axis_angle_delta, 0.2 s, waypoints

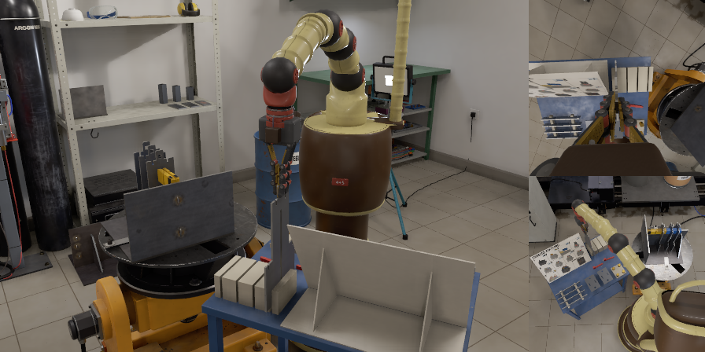R 839 -100 993, -1 0 -100, -23 -97 0, 5. Base. Camera 1953 131 1439, -91 -22 -34, -23 97 -1

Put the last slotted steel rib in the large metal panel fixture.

position: -0.1 0.0 2.2; rotation: -0.14 -0.99 0.00 0.2; gripper: 0.0
base: 0.0 -0.1 0.0
